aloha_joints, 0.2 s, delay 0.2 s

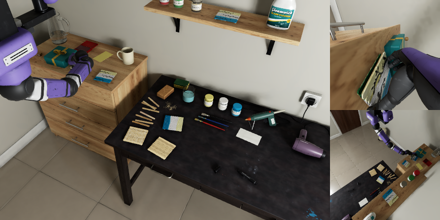R joints -17 44 48 -45 -38 -54, 651 364 142, 66 14 -74, -21 98 0, 93, tips 15 -20 117, 22 107 116, 4 97 123, -12 97 120, -29 96 101. Torso joints 272. Base. Camera -428 -780 1143, 65 31 -69, 44 -90 1
[-0.297, 0.775, 0.846, -0.780, -0.667, -0.949, 1.00, 0.015, -0.020, 0.117, 0.022, 0.107, 0.116, 0.004, 0.097, 0.123, -0.012, 0.097, 0.120, -0.029, 0.096, 0.101, 0.272, 0.000, 0.000, 0.000]

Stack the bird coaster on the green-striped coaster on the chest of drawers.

[-0.299, 0.773, 0.819, -0.762, -0.645, -0.975, 1.00, 0.014, -0.020, 0.117, 0.022, 0.107, 0.117, 0.004, 0.092, 0.123, -0.012, 0.097, 0.120, -0.028, 0.096, 0.102, 0.272, 0.000, 0.000, 0.000]
